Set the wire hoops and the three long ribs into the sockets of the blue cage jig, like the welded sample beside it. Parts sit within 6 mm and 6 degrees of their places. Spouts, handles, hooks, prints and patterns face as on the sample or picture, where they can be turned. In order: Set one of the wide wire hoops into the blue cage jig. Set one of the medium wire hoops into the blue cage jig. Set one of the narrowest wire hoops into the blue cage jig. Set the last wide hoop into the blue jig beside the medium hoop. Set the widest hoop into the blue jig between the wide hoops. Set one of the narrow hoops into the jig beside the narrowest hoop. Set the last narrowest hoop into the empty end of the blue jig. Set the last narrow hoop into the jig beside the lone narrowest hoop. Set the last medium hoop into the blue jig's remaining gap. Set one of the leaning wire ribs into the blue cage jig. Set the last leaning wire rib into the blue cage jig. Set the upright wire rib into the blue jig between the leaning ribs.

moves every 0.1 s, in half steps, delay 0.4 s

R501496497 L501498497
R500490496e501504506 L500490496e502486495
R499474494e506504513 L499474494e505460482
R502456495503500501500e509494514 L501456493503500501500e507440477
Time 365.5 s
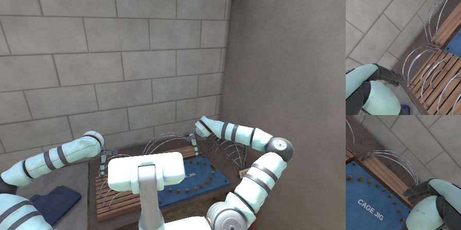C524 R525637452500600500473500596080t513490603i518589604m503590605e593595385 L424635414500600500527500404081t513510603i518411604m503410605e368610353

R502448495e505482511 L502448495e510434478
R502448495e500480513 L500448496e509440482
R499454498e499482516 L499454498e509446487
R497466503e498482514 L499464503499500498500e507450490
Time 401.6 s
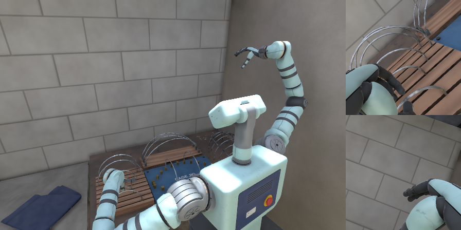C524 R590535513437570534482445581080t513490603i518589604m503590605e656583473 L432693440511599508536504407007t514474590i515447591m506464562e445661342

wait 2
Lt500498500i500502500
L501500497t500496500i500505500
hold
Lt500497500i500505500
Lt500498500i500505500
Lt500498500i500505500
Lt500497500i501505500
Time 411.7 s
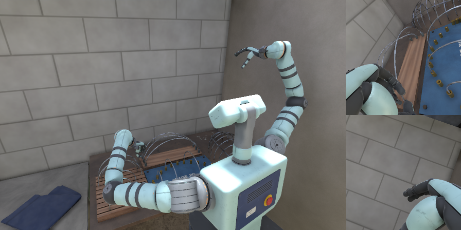C524 R590535513437570534482445581080t513490603i518589604m503590605e656583473 L452666477512599498461503408007t515474591i515447592m505463562e441648390

L441498514502464499500
L441500514503464501500
L441502514501464502500
L442504514500464500500
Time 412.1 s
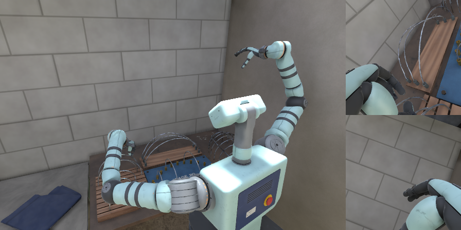C524 R590535513437570534482445581080t513490603i518589604m503590605e656583473 L438666481513599501489503401007t515474591i515447592m505463562e440646389

L446504512502466499500
L452506511501472502500
L460510510501478502500
L474522506501486502500
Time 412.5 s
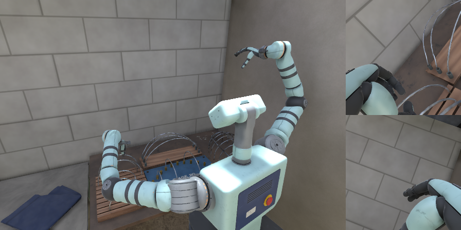C524 R590535513437570534482445581080t513490603i518589604m503590605e656583473 L425666484512599505516503401007t515474591i515447592m505463562e440645391

L486530502
L494526501
L497518499
L501508497
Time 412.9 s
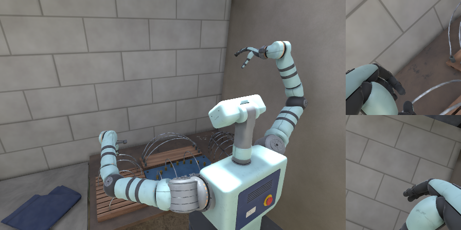C524 R590535513437570534482445581080t513490603i518589604m503590605e656583473 L414669487511599508535504406007t515474591i515447592m505463562e441643394

hold
hold
hold
hold
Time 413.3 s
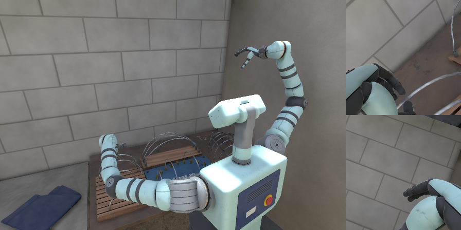C524 R590535513437570534482445581080t513490603i518589604m503590605e656583473 L413675487511599508536504407007t515474591i515447592m505463562e442646395

L502496499
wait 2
L501498497t500498500i500503500
L499500498t500496500i501505500
hold
Lt500497500i501505500
Lt500497500i500505500
Lt500497500i500505500
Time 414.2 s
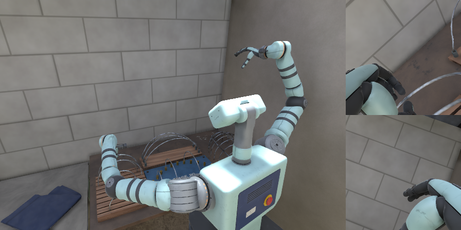C524 R590535513437570534482445581080t513490603i518589604m503590605e656583473 L413675487510599508536504407006t515474591i515447592m505463562e442646395

Lt500497500i500505500
Lt500500499i500501499
Lt501493495i502507495m500500499
Lt502486490i503513489m500500497
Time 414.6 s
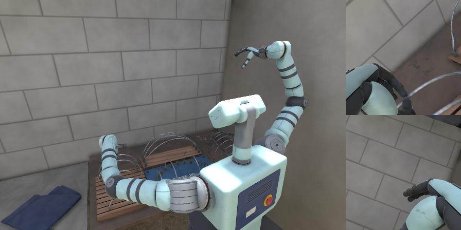C524 R590535513437570534482445581080t513490603i518589604m503590605e656583473 L413675488511599508536504407000t515470591i516453592m505463562e442646395

L499496498t503481487i504517486
L501486497t502483489i502516487m500500497
L501474497t503482489i503517487m500500497
L501456497
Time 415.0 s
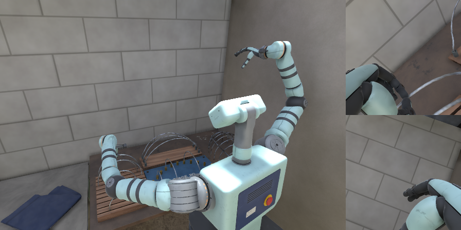C524 R590535513437570534482445581080t513490603i518589604m503590605e656583473 L413675488510599508536504407000t515468589i518456591m505463561e442646395

L503440497500502500500m500500497
L505422497500504500500
L512410497500508500500
L524406495502520499500m500500498
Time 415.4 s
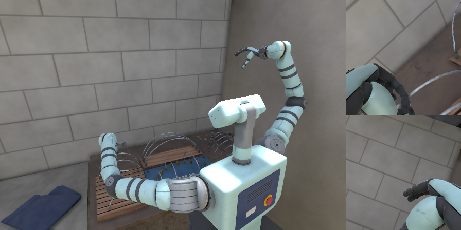C524 R590535513437570534482445581080t513490603i518589604m503590605e656583473 L413670488510599508536504407000t514467590i516457591m505463557e442643395

L538408496502532499500
L552418493500538500500
L565428492500538500500m500499499
L575440491500538500500
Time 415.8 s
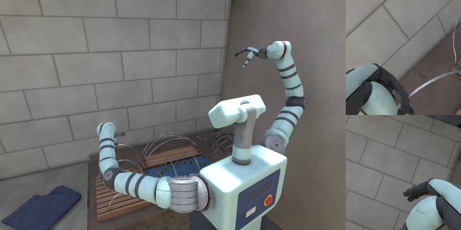C524 R590535513437570534482445581080t513490603i518589604m503590605e656583473 L414655487511599508531504405000t514467590i516457591m505463555e441637397

L584452492501538497500
L591466491501538497500
L595476491500538500500
L597486490500538500500
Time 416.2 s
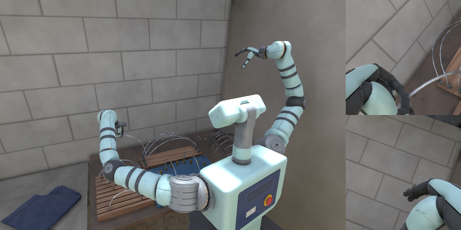C524 R590535513437570534482445581080t513490603i518589604m503590605e656583473 L427638487512599505504505400000t514467590i516457591m505463554e441629399

L600492491499540498500
L600496491501538497500e515516522
L599498489501538497500e517516527
L599502489499538498500
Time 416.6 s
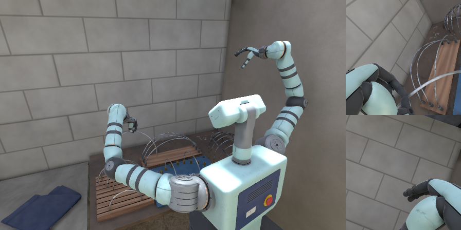C524 R590535513437570534482445581080t513490603i518589604m503590605e656583473 L447631485513599502475505403000t514467590i516457591m505462553e442628401

L600506491499538498500
L598512492501538497500
L595520491501538497500
L592530490499538498500
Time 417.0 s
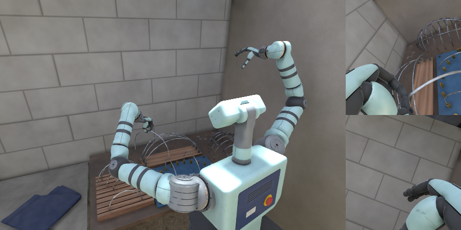C524 R590536513437570534482445581080t513490603i518589604m503590605e656583473 L469631484513599499448506415000t514467590i516457591m505462553e445630405

L586540491499538498500
L576554493501536497500e538546531
L563568493501536497500e540554525
L544576495500532500500e535554514
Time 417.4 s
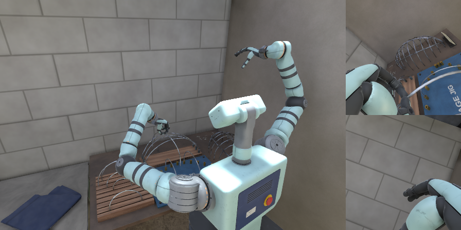C524 R590535513437570534482445581080t513490603i518589604m503590605e656583473 L490635483513599495426506433000t514467590i516457591m505462553e449633412

L527578496500526500500
L514570496500514500500
L503558497502504499500
L498542496
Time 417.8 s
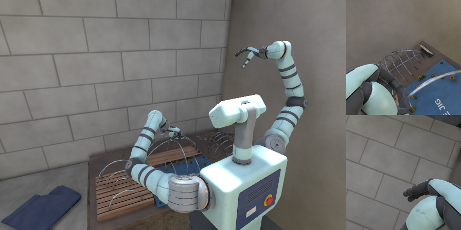C524 R590536513437570534482445581080t513490603i518589604m503590605e656583473 L507651482511599491409507459000t514467590i516457591m505462553e459645419

L500526496500500500500
L500510496
hold
L499498498
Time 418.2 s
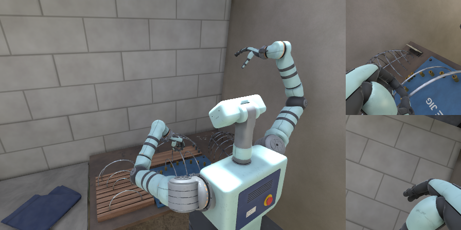C524 R590536513437570534482445581080t513490603i518589604m503590605e656583473 L508664482512599491407508465000t514467590i516457591m505462553e462654417

hold
hold
L497500495503498501500
L496506495506496504500
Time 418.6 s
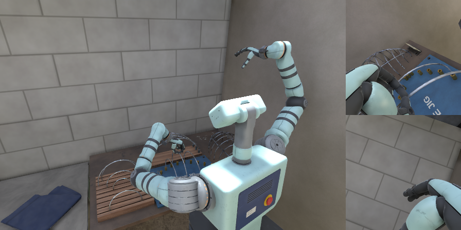C524 R590536513437570534482445581080t513490603i518589604m503590605e656583473 L508666482511599491407507465000t514467590i516457591m505462553e462655417

L496508495507496501500
L498508496504496500500
L498506496
L498504496
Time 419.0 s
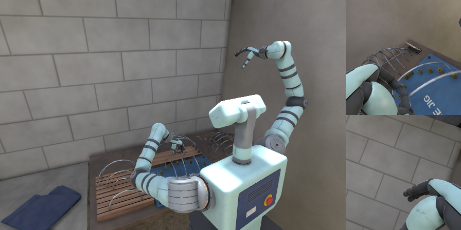C524 R590536513437570534482445581080t513490603i518589604m503590605e656583473 L508667482510599492407507464000t514467590i516457591m505462553e462655417

L499504498
L501506497
L503508497
L504510498
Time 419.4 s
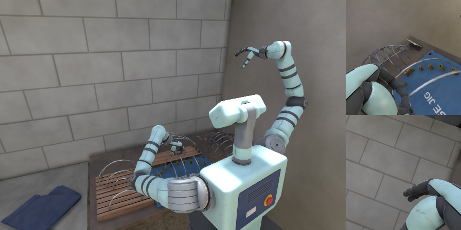C524 R590535513437570534482445581080t513490603i518589604m503590605e656583473 L508669482510599495408507463000t514467590i516457591m505462553e462658415

L502514499
L499516498
L498512496t505483489i504517486m500500499
L498508496e508512498
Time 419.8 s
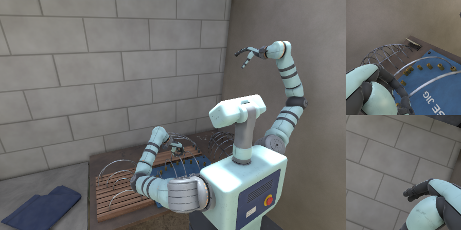C524 R590536513437570534482445581080t513490603i518589604m503590605e656583473 L508672482510599495408507463000t514467590i516457591m505462553e463659414

L498504496
hold
hold
L501496497
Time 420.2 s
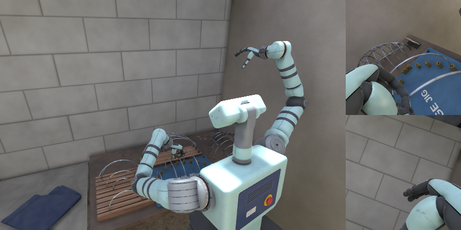C524 R590536513437570534482445581080t513490603i518589604m503590605e656583473 L508675482510599495408507463000t515467590i516457591m505462553e463661414

hold
L501498497t502491495i502509494
Lt500499500i500501500
L498500496t500501500i500499500
L498500496t500502500i500498500
Lt500503500i500498500
Lt500503500i499497500
Lt500507501i499491500m500501504
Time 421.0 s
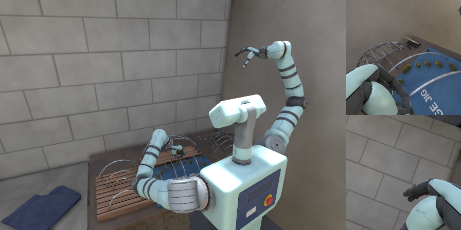C524 R590535513437570534482445581080t513490603i518589604m503590605e656583473 L508676482510599495408507463000t515468590i516457592m505462552e464662414

L498494496i499492500m500500505
L500484496t500503500i499495500m500500505
L500474496m500500505
L489466496501494502500t500499500m500500505
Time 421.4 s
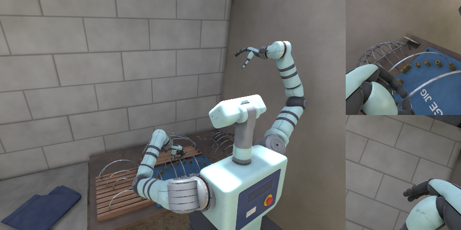C524 R590536513437570534482445581080t513490603i518589604m503590605e656583473 L508676482510599495408507463000t514471590i516454591m505462552e464663414

L475462494500482500500
L459464493500474500500m500500503
L440474490500468500500
L430482491499464498500
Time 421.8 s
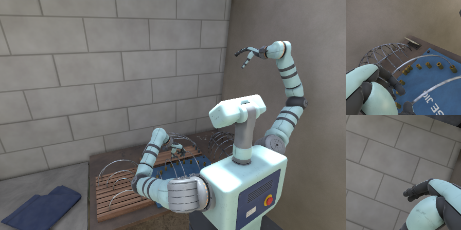C524 R590536513437570534482445581080t513490603i518589604m503590605e656583473 L508672482510599495408507462007t514475590i515447591m505463559e463661414

L429488489497464499500e472500464
L429490489498464501500e475502465
L430492491498464501500
L430494491498464501500
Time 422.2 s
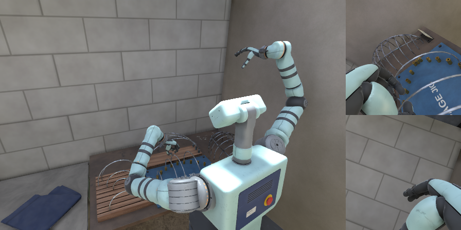C524 R590536513437570534482445581080t513490603i518589604m503590605e656583473 L498666480511599497418507443007t514474591i515447592m505463562e457658410

L430496491500464500500
L429496489500464500500
L429496489500464500500
L430498491498464501500e487500473
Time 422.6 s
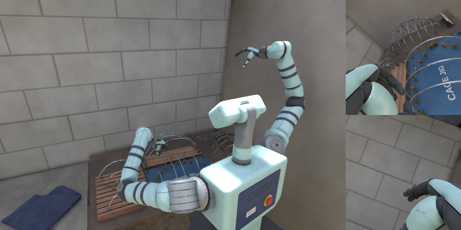C524 R590536513437570534482445581080t513490603i518589604m503590605e656583473 L482665479512599498437506423007t514474591i515447592m505463562e451658401

L430498491497466499500
L430498491499466498500
L430498491500464500500
L430498491500464500500
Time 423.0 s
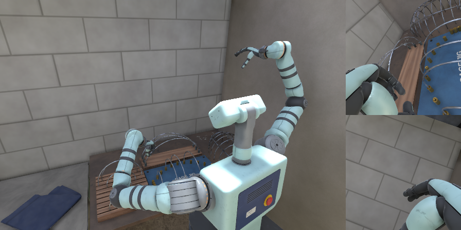C524 R590535513437570534482445581080t513490603i518589604m503590605e656583473 L466664477512599501461506408007t514474591i515447592m505463562e446657393

L430498491500464500500
L430500491500464500500e496498486
L430502491498464501500e497500488
L434502491498464501500
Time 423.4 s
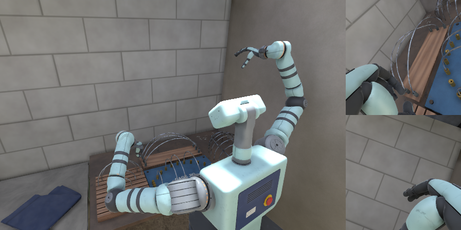C524 R590535513437570534482445581080t513490603i518589604m503590605e656583473 L448665475513599504490505401007t514474591i515447592m505463562e442655386

L437504492500466500500
L441504492500470500500
L447508491500476500500
L459514493500484500500
